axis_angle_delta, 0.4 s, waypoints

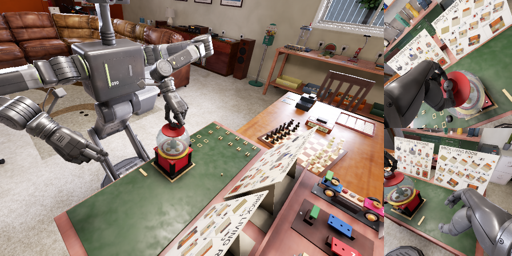R 413 -292 241, -4 54 -84, 100 9 0, 49, tips 15 15 125, 24 79 126, 6 79 126, -10 40 66, -22 39 59. L 473 -7 243, 1 -5 -100, -100 0 -1, 15, tips 16 -25 107, 18 -67 108, 6 -45 64, -10 -42 57, -21 -41 53. Base. Camera 918 -409 680, -53 61 -59, 72 69 7

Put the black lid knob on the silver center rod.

right position: 0.0 0.0 0.0; gripper: 4.9; thumb: 0.0 0.0 0.0; index: 0.0 0.0 0.0; middle: 0.0 0.0 0.0; ring: 0.0 0.0 -0.1; little: 0.0 0.0 0.0
left position: 0.0 0.1 1.7; gripper: 2.0; thumb: 0.0 0.3 0.0; index: -0.1 -0.4 0.0; middle: 0.0 0.1 0.8; ring: 0.0 0.1 0.5; little: 0.0 0.1 0.5
base: 0.0 0.0 0.0
